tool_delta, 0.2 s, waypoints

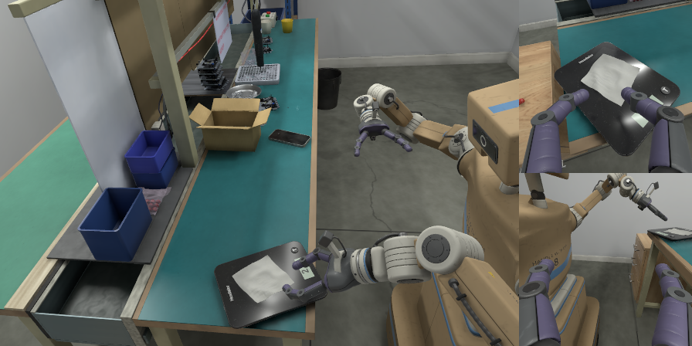R 307 634 899, -1 7 -100, -100 4 1, 126, tips 0 -74 146, 0 74 147. L 17 625 466, -77 55 33, 39 0 92, 41, tips 0 28 146, 0 -29 147. Camera 1453, -5 61 79, 100 9 0

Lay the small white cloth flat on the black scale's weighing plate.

R500500500500500500500 L507504521503504498484t500494500i500511500
